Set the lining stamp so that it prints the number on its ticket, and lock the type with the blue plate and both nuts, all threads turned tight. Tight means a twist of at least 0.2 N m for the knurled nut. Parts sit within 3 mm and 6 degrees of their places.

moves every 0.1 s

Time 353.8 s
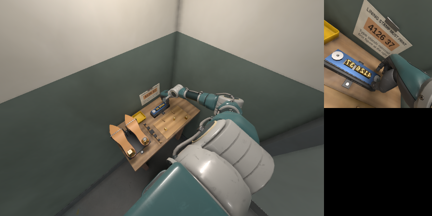C555 R504680388500600500432500574021t516520625i515569625m506543574r490540566l479539559e572598316 E458555

R517499483t504508499
R516499494t498501500
R511499503t496498500
R511499506
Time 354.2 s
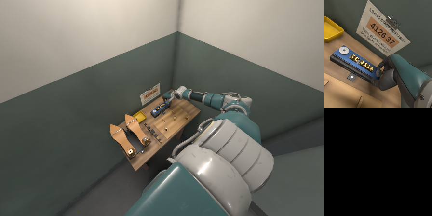C555 R509680386499600500432500574018t517526624i515573626m506543574r490540566l479539559e577594315 E458555

R513500505i499495499
R515500503t499499500i500493499
R504500510i500492499
R487500522i501491499
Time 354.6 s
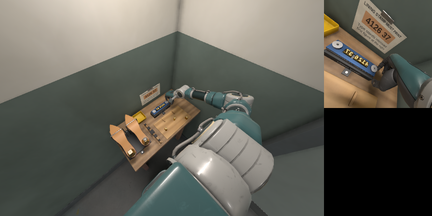C555 R513680389500600500433500574017t515524624i515570626m506543574r490540566l479539559e577593315 E458555

R478499518i500497499
R482499502i500501500
R491499490
R492498487t503503500
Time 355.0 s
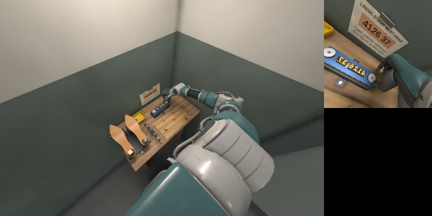C555 R507680392500600500432500574019t510522624i515568625m506543574r490540566l479539559e571597317 E458555

R490499488t506503500
R487499489t508504500
R495499484t510507500i500501500
R507498479t509510499
